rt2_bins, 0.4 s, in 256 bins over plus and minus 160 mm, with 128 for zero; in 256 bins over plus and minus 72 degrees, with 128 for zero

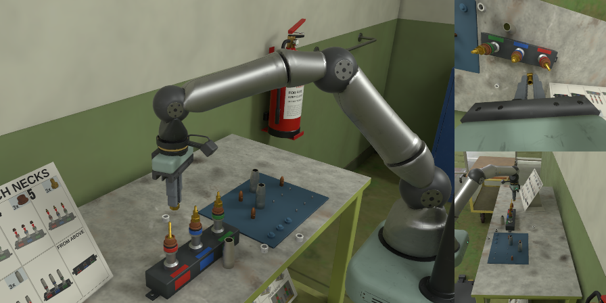R 461 438 1017, 0 0 -100, -32 95 0, 11. Base. Camera -137 1035 1525, 55 -72 -42, -79 -61 2

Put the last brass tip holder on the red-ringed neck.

0 112 156 127 128 129 142 255 128 128 128
